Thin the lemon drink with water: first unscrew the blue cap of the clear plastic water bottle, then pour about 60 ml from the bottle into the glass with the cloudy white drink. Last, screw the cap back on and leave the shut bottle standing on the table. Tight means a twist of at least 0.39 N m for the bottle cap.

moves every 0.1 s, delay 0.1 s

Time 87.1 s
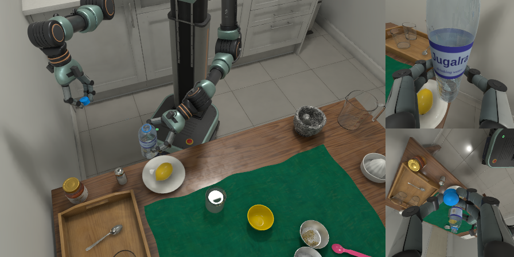C553 R410676415518597485540506591020t500482645i512520645m488519646e414641499 L459713400424535445438485577048t500532644i512468646m488467646e535692506

L466503511489513491500
L466507512490513490500
L465508512491513491500
L463511513494513492500
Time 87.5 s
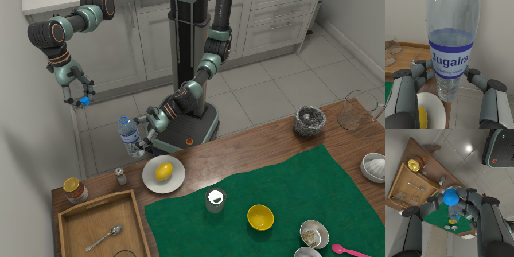C553 R410676415518597485540506591020t500482645i512520645m488519646e414641499 L442715405418538456456508589048t500532644i512468646m488467646e520691504

L462511512496512493500
L465505508497510495500
L470500505498507497500
L478497503498504498500
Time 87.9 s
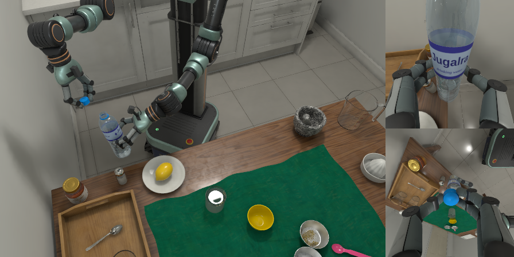C553 R410676415518597485540506591020t500482645i512520645m488519646e414641499 L427719409416542466471516594048t500532644i512468646m488467646e511689501

Ri500477491m500476488 L485495503
L492495502499501500500
hold
L501498501
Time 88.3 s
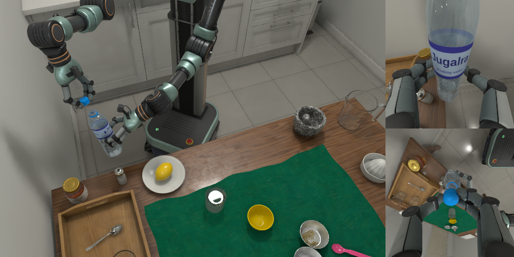C553 R410676415518597485540506591020t500481645i512520645m488518645e414641499 L420719410415543469475519595048t500532644i512468646m488467646e506686499

hold
hold
hold
L501499501
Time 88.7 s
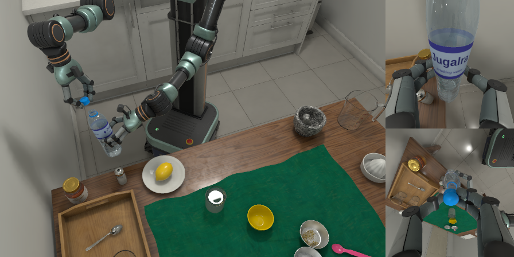C553 R410676415518597485540506591020t500481645i512520645m488518645e414641499 L420719410415543469475519595048t500532644i512468646m488467646e506686499

hold
hold
hold
hold
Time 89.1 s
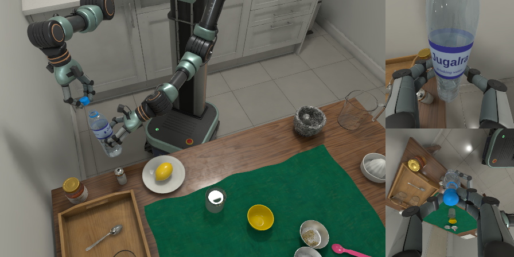C553 R410676415518597485540506591020t500481645i512520645m488518645e414641499 L420719410415543469475519595048t500532644i512468646m488467646e506686499

hold
hold
hold
R502504502
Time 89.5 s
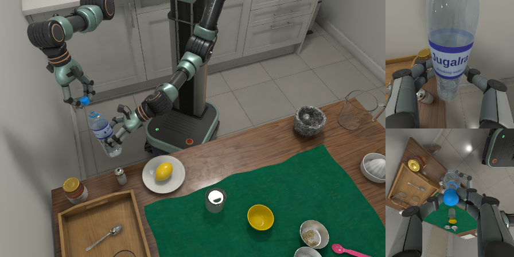C553 R410676415518597485540506591020t500481645i512520645m488518645e414641499 L420719410415543469475519595048t500532644i512468646m488467646e506686499

R504510502
R505514501
R505515501
R505513501
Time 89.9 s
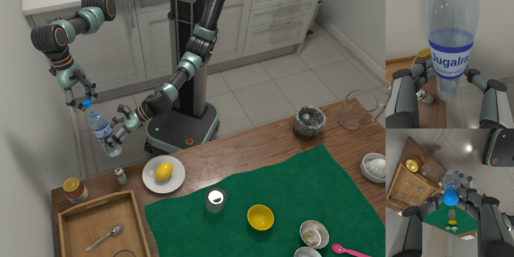C553 R411680415518597485540506591020t500481645i512520645m488518645e415643499 L420719410415543469475519595048t500532644i512468646m488467646e506686499

R504511501
R503509501
R502508501
R502506501
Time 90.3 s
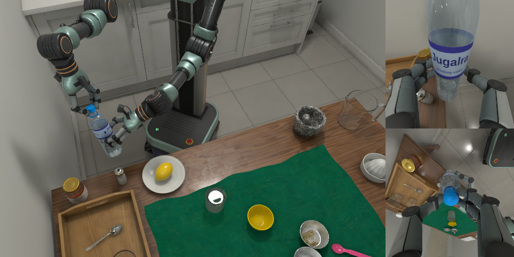C553 R413686414518597485540506591020t500481645i512520645m488518645e416645500 L420719410415543469475519595048t500532644i512468646m488467646e506686499

R501505501501500500500
hold
R500500502
hold
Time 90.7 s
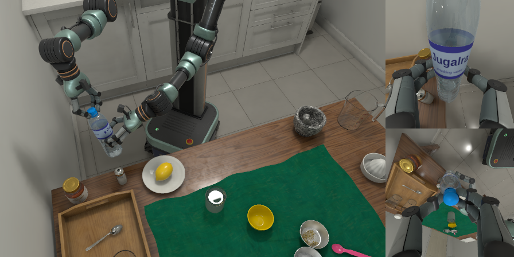C553 R413688414518597486540505592020t500481645i512520645m488518645e416644500 L420719410415543469475519595048t500532644i512468646m488467646e506686499

hold
hold
R500499502503520497500
R500500502507541494500
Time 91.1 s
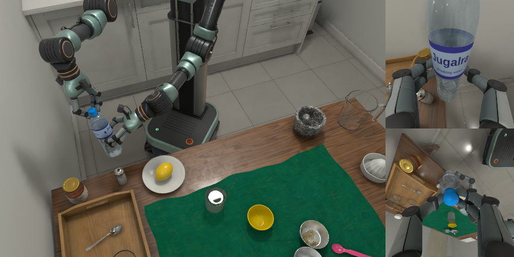C553 R413688414518597486540505591020t500481645i512520645m488518645e416644500 L420719410415543469475519595048t500532644i512468646m488467646e506686499

R500500503509549493500
R499500503510549493500
R499500502510551493500
R500499502509550493500t500530484m500477490
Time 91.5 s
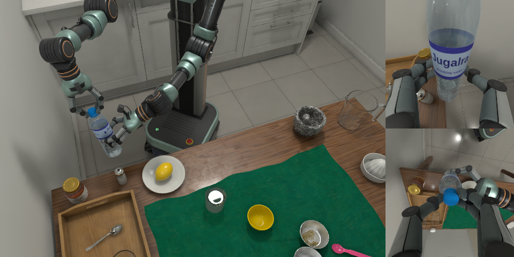C553 R413688414518597486592488538020t500481645i512520645m488518645e416644500 L420719410415543469475519595048t500532644i512468646m488467646e506686499

R500500503509550493500
R500500503509549493500
R500500503509551492500
R500500503509550493500
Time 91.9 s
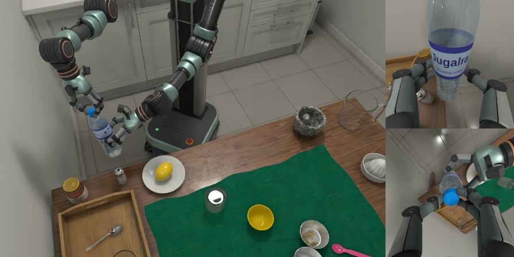C553 R413688414518597486594479473020t500482645i512520645m488519645e416645500 L420719410415543469475519595048t500532644i512468646m488467646e506686499

R500500503510550493500
R501499503510550493500
R501500502509550493500
R501500502509550493500 L501498501
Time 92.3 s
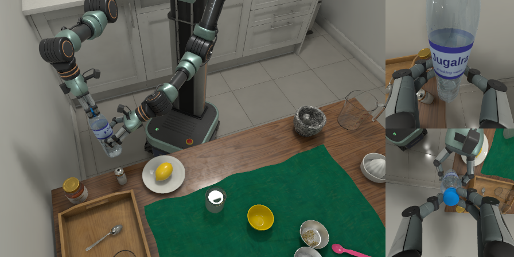C553 R413688415518597486539480410020t500482645i512520645m488519645e416646500 L420719410415543469475519595048t500532644i512468646m488467646e506686499

R501500503509549493500
R502499503509550493500
R502499502509550493500
R501500502510550493500
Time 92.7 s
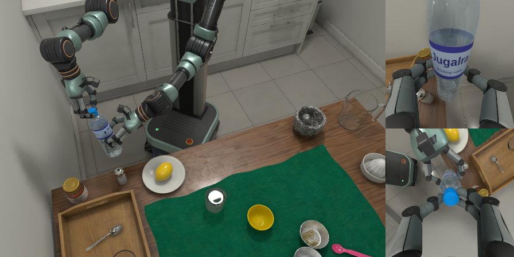C553 R413688415518597486474491404020t500482645i512520645m488519645e416646501 L420719410415543469475519595048t500532644i512468646m488467646e506686499

R501500502510550493500
R501499501509550493500
R501499501509549493500
R501499502509550493500
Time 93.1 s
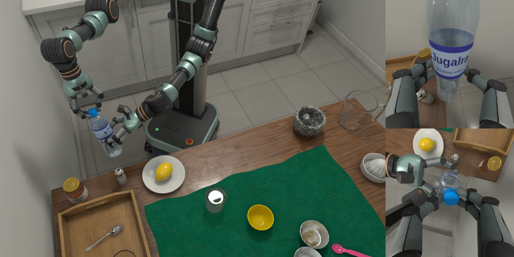C553 R414688415518597486411510455020t500482645i512520646m488519645e416646500 L420719410415543469475519595048t500532644i512468646m488467646e506686499

R500499501509550493500
R500500501509551493500
R500500501510550493500
R501499501510550493500
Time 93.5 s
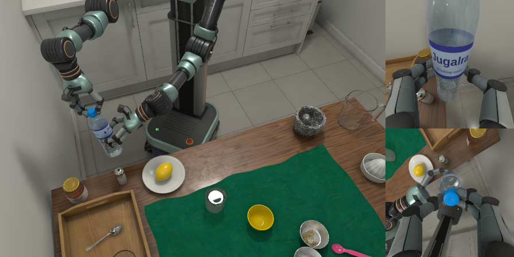C553 R414689414518597486407522529020t500482645i512520646m488519645e416645500 L420719410415543469475519595048t500532644i512468646m488467646e506686499

R500499501509550493500
R500499501509549493500
R500500502509549493500
R500500502509546494500
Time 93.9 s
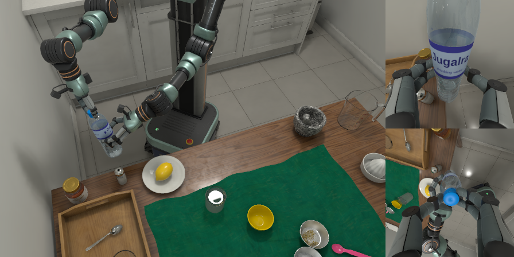C553 R414688414518597486455521587020t500482645i512520646m488519645e416645500 L420719410415543469475519595048t500532644i512468646m488467646e506686499

R500500502506528496500
R500499502502511498500
hold
hold
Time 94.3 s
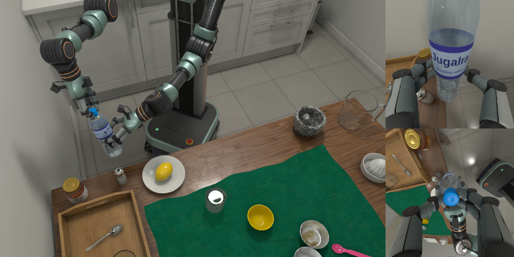C553 R414689414518597486489516598020t500482645i512520646m488519645e416644500 L420719410415543469475519595048t500532644i512468646m488467646e506686499

Rt500526488i500480493m500480492
Rt500511496i500491497m500491497
Rt500499500i500501500m500501500
Rt500498500i500502500m500502500
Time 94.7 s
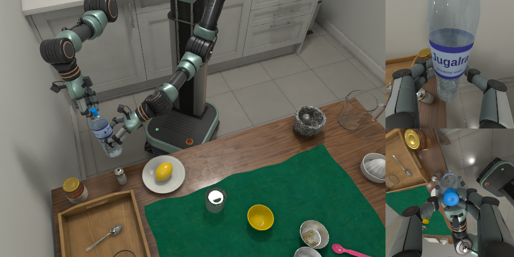C553 R414689414518597486489516598021t500481645i512520646m488519646e416644500 L420719410415543469475519595048t500532644i512468646m488467646e506686499

Rt500498500i500503500m500503500
Rt500497500i500504500m500503500
Rt500490499i500510500m500509500
Rt500489500i500507501
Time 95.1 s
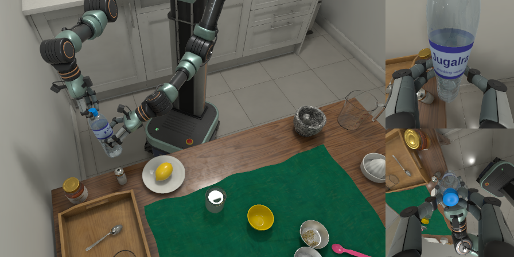C553 R414689414518597486489516598029t500477645i512524646m488523646e416645500 L420719410415543469475519595048t500532644i512468646m488467646e506686499

Rt500492500m500506501
Rt500498501
R500498502499498500500
R501498502497483503500t500501500
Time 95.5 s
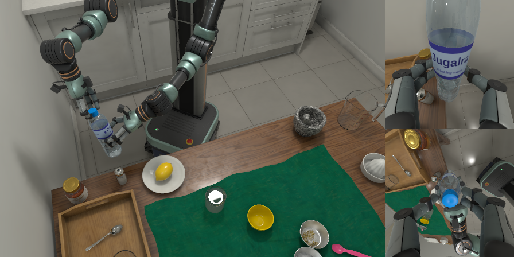C553 R414689414518597486489516598045t500468645i512530647m488530647e416645500 L420719410415543469475519595048t500532644i512468646m488467646e506686499

R501499502493464506500
R501498502491454506500
R501499503491451507500
R500499503490451507500
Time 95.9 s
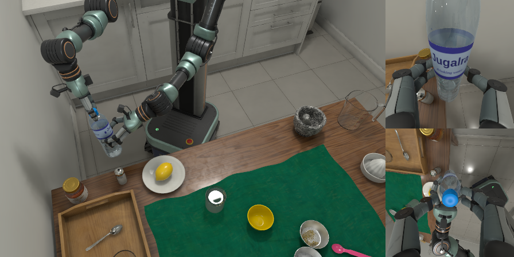C553 R414689414518597486439522576044t500469646i512530647m488530647e416645500 L420719410415543469475519595048t500532644i512468646m488467646e506686499

R501499503490451507500
R500498503490451507500
R500499503491451507500
R500500503491450507500
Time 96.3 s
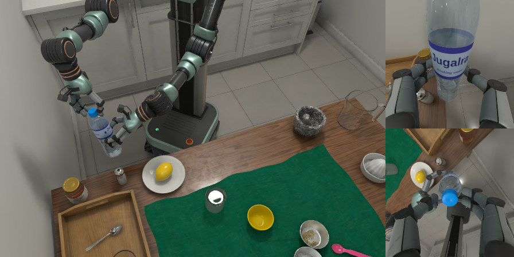C553 R414689414518597486403520512044t500469645i512530647m488530647e416646500 L420719410415543469475519595048t500532644i512468646m488467646e506686499

R500499503491451507500
R499499503490451507500
R499499503490451507500
R499499502491451507500
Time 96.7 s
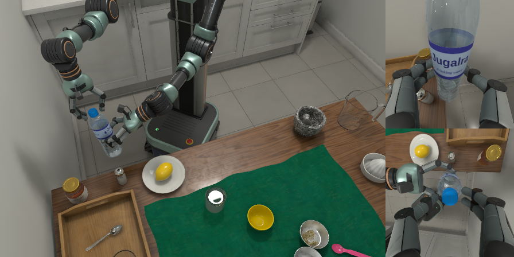C553 R414689415518597486415509449044t500469645i512530647m488530647e416646501 L420719410415543469475519595048t500532644i512468646m488467646e506686499

R500499502491451507500
R500499502490451507500
R500499502491452507500
R499498502491450507500
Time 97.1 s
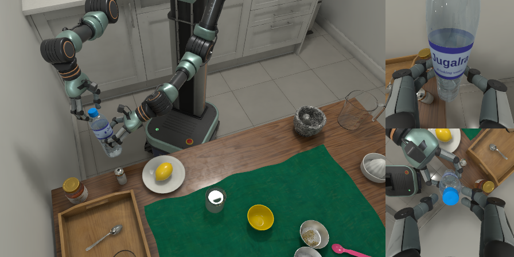C553 R413689415518597486480490403044t500469645i512530647m488530647e416646501 L420719410415543469475519595048t500532644i512468646m488467646e506686499

R499498501491452507500
R500499501493468504500
R501499502497487502500
hold
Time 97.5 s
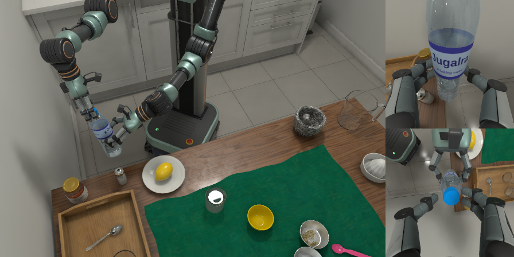C553 R413689414519597486534480408044t500469645i512530647m488530647e416646501 L420719410415543469475519595048t500532644i512468646m488467646e506686499

hold
hold
hold
hold
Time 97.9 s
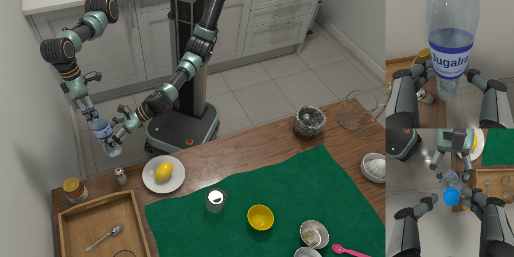C553 R413689415518597486537480409044t500469645i512530647m488530647e416646501 L420719410415543469475519595048t500532644i512468646m488467646e506686499

hold
hold
hold
R500496500t500501500i500499500m500499500
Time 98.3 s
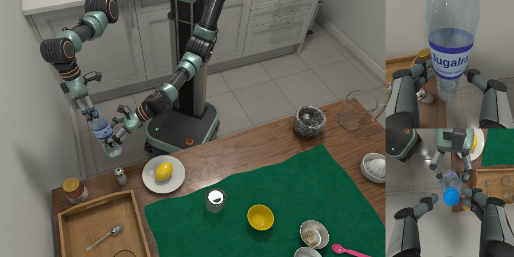C553 R413689415518597486537480409044t500469645i512530647m488530647e416646501 L420719410415543469475519595048t500532644i512468646m488467646e506686499

R501494499500500501500t500507499i500494499m500494499
Rt500503500i500496500m500496500
R501497502500500501500t500505500i500495500m500495500
Rt500504500i500496500m500496500
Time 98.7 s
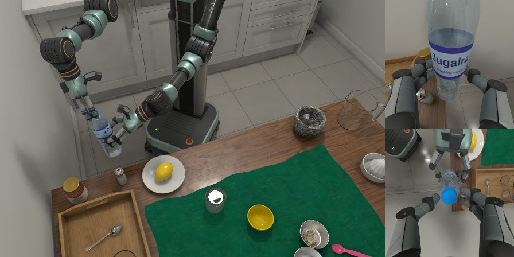C553 R413688414517598486537481409036t500473645i512527646m488527646e416644500 L420719410415543469475519595048t500532644i512468646m488467646e506686499

Rt500505500i500495500m500495500
Rt500504500i500495500m500495500
Rt500501500i500495500m500495500
Rt500499500i500495500m500495500
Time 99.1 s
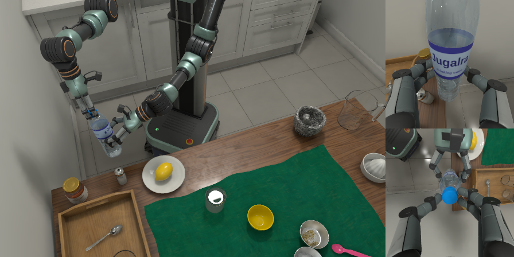C553 R413688414517598486537481409027t500477645i512522647m488522647e416644500 L420719410415543469475519595048t500532644i512468646m488467646e506686499

Ri500501500m500495500
Ri500501500m500495500
Rm500495500
Rt500511496i500490497m500493497
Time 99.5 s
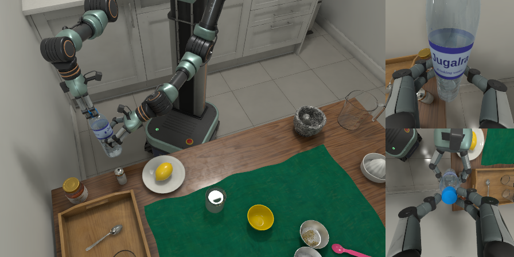C553 R413688414517598486537481409026t500475646i512521647m488517647e416644500 L420719410415543469475519595048t500532644i512468646m488467646e506686499

Rt500520493i500484495m500487495
Rt500516494i500488496m500490495
Rt500517494i500487496m500488495
Rt500520492i500484494m500485494
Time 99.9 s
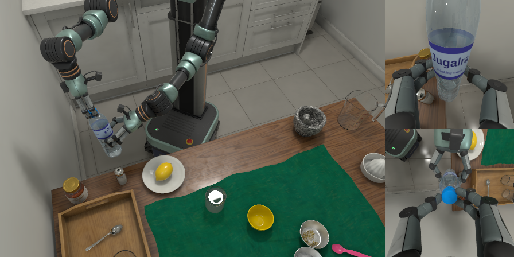C553 R413688414517598486537481409022t500478645i512519646m488516646e416644500 L420719410415543469475519595048t500532644i512468646m488467646e506686499

Rt500522491i500483493m500484493
Ri500482493m500483493
hold
R500499502500501500500
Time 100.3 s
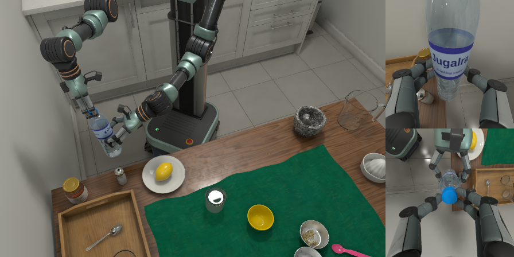C553 R413688414517598486537481409021t500478645i512518646m488515646e416644500 L420719410415543469475519595048t500532644i512468646m488467646e506686499

R500499502502515498500
R500499503505532495500
R500499503507541494500
R500499503508543494500
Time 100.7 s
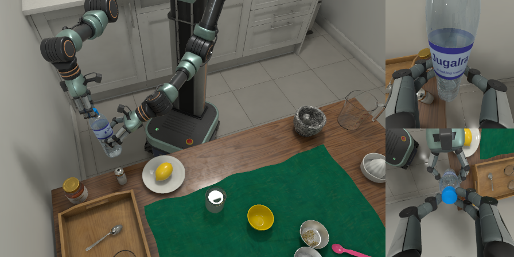C553 R413688414517598486506485401021t500478645i512518646m488515646e416645500 L420719410415543469475519595048t500532644i512468646m488467646e506686499

R500499503508544494500
R500499503508544494500
R501499503507543494500
R501499503507542494500
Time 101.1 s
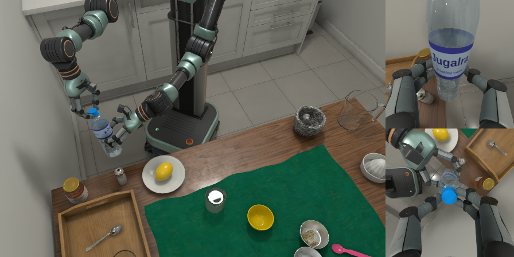C553 R413688414517598487450497413021t500478645i512518646m488515646e416645500 L420719410415543469475519595048t500532644i512468646m488467646e506686499

R501499503506535495500
R500499503504524497500
R501499503503519498500
R501499502503518498500
